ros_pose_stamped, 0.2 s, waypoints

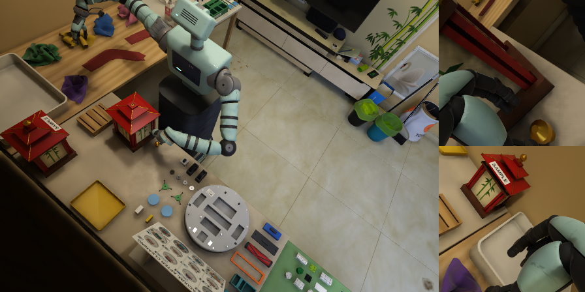R 358 -459 350, 0 0 -100, 98 20 0, 27, tips 13 12 104, 13 67 105, 5 37 62. L 391 82 71, -1 1 -100, 7 100 1, 43, tips 13 -13 104, 20 -69 106, 5 -68 105. Base. Camera 930 572 1320, -51 -15 -85, -59 78 22
right_pose: {position: {x: 0.3577, y: -0.4589, z: 0.3499}, orientation: {x: 0.632, y: 0.775, z: 0.000, w: 0.000}}
right_gripper: {position: 0.0267}
right_thumb: {thumb_x: 0.0127, thumb_y: 0.0124, thumb_z: 0.1043}
right_index: {index_x: 0.0125, index_y: 0.0666, index_z: 0.1053}
right_middle: {middle_x: 0.0055, middle_y: 0.0369, middle_z: 0.0622}
left_pose: {position: {x: 0.3906, y: 0.0825, z: 0.0710}, orientation: {x: -0.037, y: -0.999, z: -0.004, w: 0.007}}
left_gripper: {position: 0.0431}
left_thumb: {thumb_x: 0.0127, thumb_y: -0.0131, thumb_z: 0.1042}
left_index: {index_x: 0.0202, index_y: -0.0694, index_z: 0.1058}
left_middle: {middle_x: 0.0055, middle_y: -0.0681, middle_z: 0.1051}
base: {forward: 0.0000, left: 0.0000, turn_left: 0.000}

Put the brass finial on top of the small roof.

right_pose: {position: {x: 0.3578, y: -0.4588, z: 0.3499}, orientation: {x: 0.632, y: 0.775, z: 0.000, w: 0.001}}
right_gripper: {position: 0.0270}
right_thumb: {thumb_x: 0.0128, thumb_y: 0.0121, thumb_z: 0.1044}
right_index: {index_x: 0.0126, index_y: 0.0668, index_z: 0.1054}
right_middle: {middle_x: 0.0047, middle_y: 0.0368, middle_z: 0.0618}
left_pose: {position: {x: 0.3907, y: 0.0806, z: 0.0696}, orientation: {x: -0.036, y: -0.999, z: -0.003, w: 0.006}}
left_gripper: {position: 0.0460}
left_thumb: {thumb_x: 0.0126, thumb_y: -0.0104, thumb_z: 0.1044}
left_index: {index_x: 0.0203, index_y: -0.0692, index_z: 0.1058}
left_middle: {middle_x: 0.0055, middle_y: -0.0683, middle_z: 0.1056}
base: {forward: -0.0003, left: 0.0001, turn_left: 0.000}
